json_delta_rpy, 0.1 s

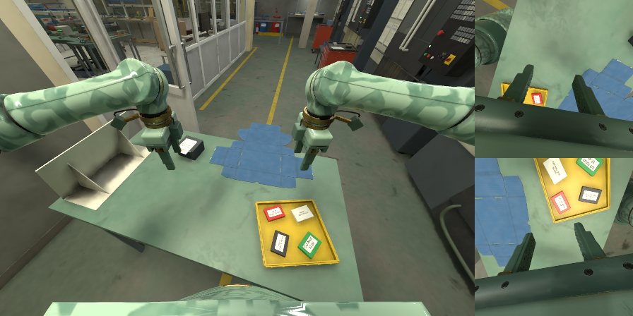R 435 -190 335, 0 -1 -100, -100 0 0, 60. L 433 187 340, -1 -1 -100, 100 0 -1, 60. Base. Head 0 46. Camera 107 0 674, 69 0 -72, 0 -100 0

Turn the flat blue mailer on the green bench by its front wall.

{"right": {"position": {"x": 0.4, "y": 0.0, "z": -9.9}}, "left": {"position": {"x": 0.2, "y": 0.3, "z": -9.4}}}
